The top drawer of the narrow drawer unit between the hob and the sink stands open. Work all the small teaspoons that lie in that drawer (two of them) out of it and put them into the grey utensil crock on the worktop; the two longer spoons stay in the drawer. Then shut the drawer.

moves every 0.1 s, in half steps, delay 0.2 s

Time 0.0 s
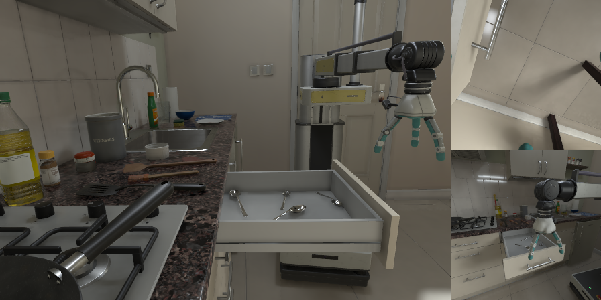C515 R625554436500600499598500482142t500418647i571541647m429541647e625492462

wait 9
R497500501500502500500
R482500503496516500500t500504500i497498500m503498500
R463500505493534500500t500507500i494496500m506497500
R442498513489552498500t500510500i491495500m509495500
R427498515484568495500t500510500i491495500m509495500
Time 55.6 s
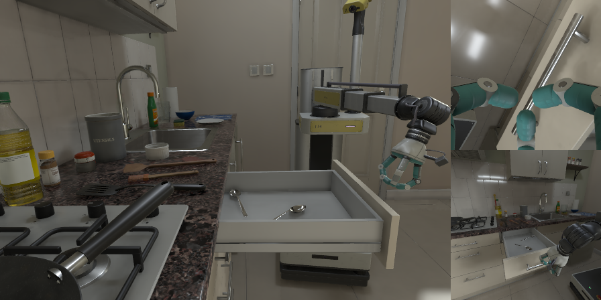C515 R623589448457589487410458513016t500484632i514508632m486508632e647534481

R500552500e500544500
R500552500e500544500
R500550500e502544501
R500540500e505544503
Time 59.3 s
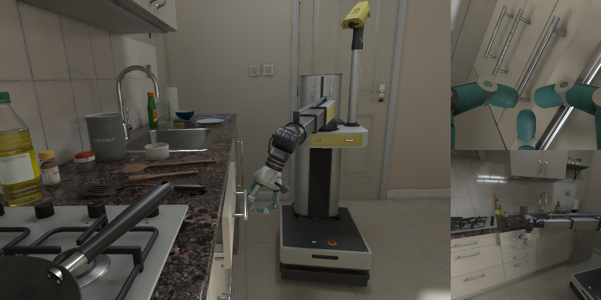C515 R514605455455588487411457513017t500484632i514509633m486508633e551550486

R468500501
R478500500
R490500501i500500499
R497500501i500499500
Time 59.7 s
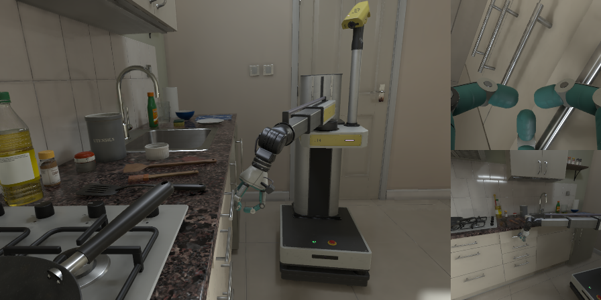C515 R505605455455589487411457513017t500484632i514510633m486508633e544550486

Ri500498500
hold
hold
hold
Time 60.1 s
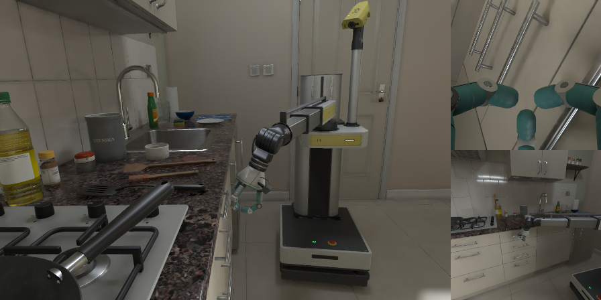C515 R504605456455589487411457513017t500484632i514509633m486508633e544550486

R518500497t500498500i502501500m498501500
R540500497t500495500i505503500m495502500
R562500496t500492500i508504500m492504500
R574500495t500489501i509505500m490505500
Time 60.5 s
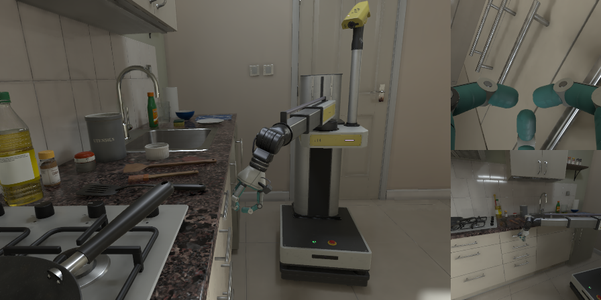C515 R507605455455589487411457513018t500483632i514508633m486509633e547550486

R577500494t500489500i510506500m490506500
R569500496t500491501i508505501m492505501
R553500496t500495501
R537500498
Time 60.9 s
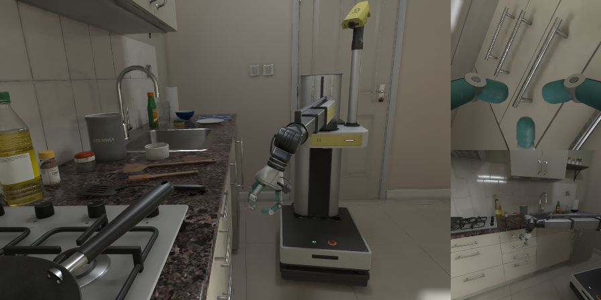C515 R523605454455588487411457513042t500471633i524514633m475514633e562550486

R519502500
hold
hold
hold
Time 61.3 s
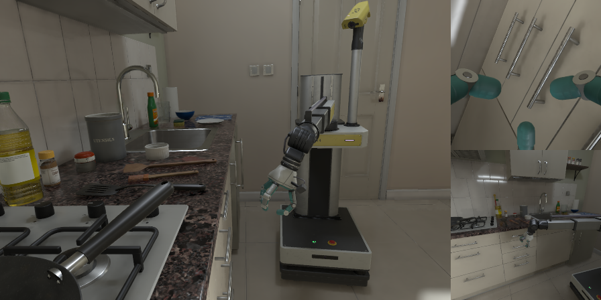C515 R530605454455588487411457513049t500467634i528516634m472516634e566551486

hold
hold
hold
hold
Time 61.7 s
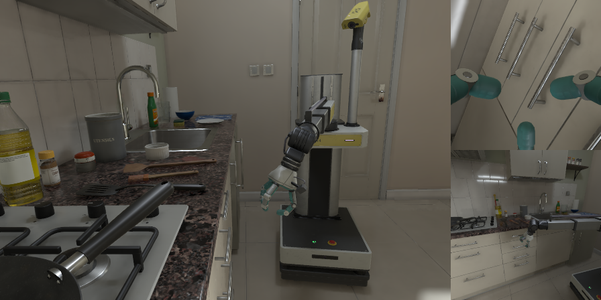C515 R529605454455589487411457513050t500467634i528516634m472516634e566551486

hold
hold
hold
